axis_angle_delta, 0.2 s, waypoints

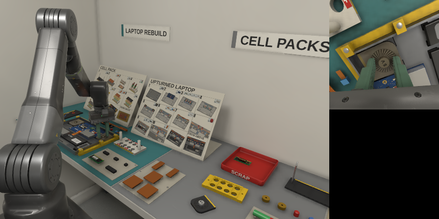R 494 314 28, 0 0 -100, -94 34 0, 29. Base. Camera -111 -556 553, 72 59 -35, 64 -77 3

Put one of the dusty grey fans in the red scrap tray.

position: 0.0 0.0 0.0; rotation: -0.79 0.61 -0.04 0.1; gripper: 0.0
base: 0.0 0.0 0.0
